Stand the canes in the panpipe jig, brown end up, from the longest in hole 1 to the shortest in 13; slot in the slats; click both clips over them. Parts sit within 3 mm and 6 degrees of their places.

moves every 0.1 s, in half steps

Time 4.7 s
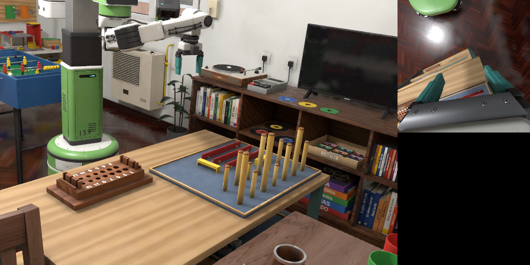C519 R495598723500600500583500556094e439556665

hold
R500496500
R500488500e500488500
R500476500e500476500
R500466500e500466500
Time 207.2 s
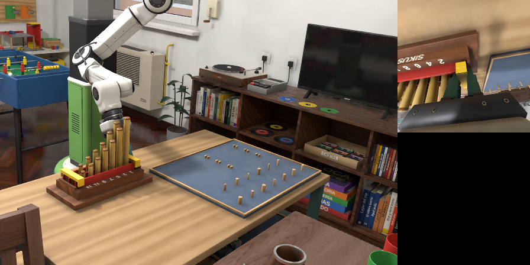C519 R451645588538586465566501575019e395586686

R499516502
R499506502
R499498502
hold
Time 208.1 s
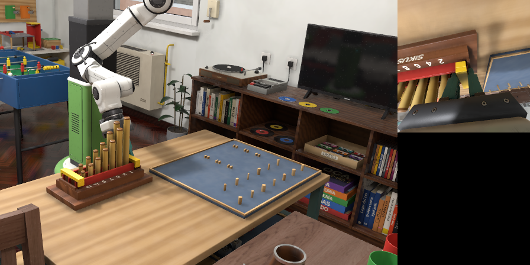C519 R451645588538586466566500575023e395586686

R497500501
hold
hold
R499498502
R499478502
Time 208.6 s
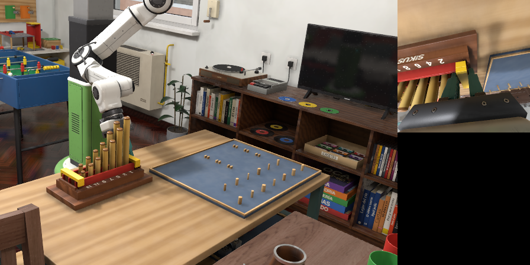C519 R451645588538586467566500575024e395586686

R499454502499500502536
R506428506502498505500
R517410512506496508500
R536408519510492514500
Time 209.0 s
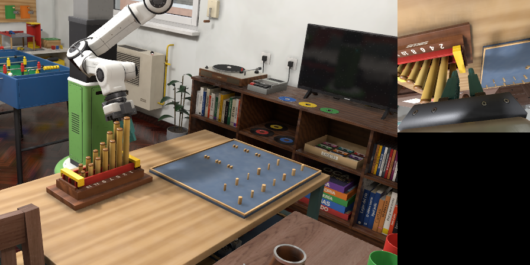C519 R453629590534589470565501576025e391581683

R555414526515490518500
R570424525518488521500
R580436520517488523500
R590454515517488523500
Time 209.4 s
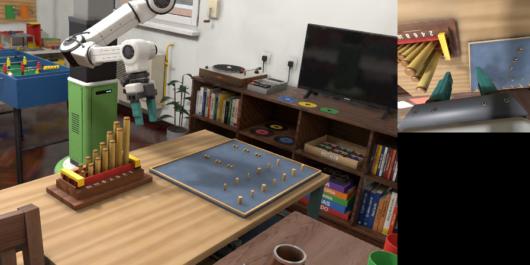C519 R468614595521596483558502582060e390573663

R595474514517488523500
R583506512516488521500
R566534511513490517500
R538546507509494510500
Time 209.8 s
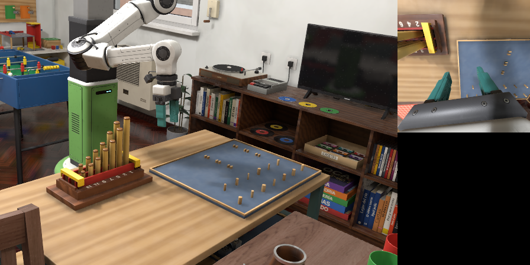C519 R484616597508600495551500586060e403570640

R513542505503498503500
R499524502
R500508500
hold
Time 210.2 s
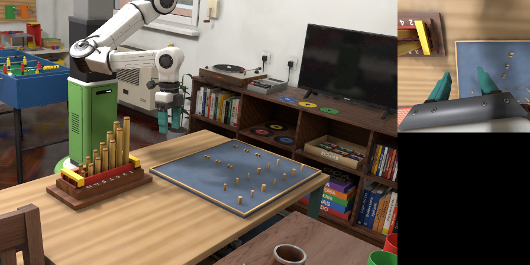C519 R485621597508600495551500586060e405572640

hold
hold
hold
hold
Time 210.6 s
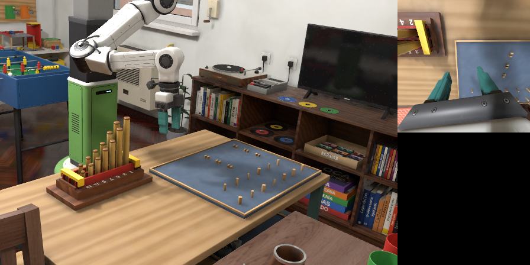C519 R485621597508600495551500586060e405572640

hold
hold
hold
hold
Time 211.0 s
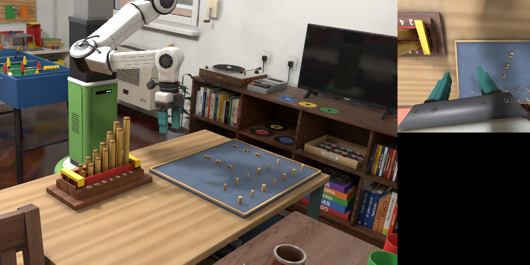C519 R485621597508600495551500586060e405572640

done
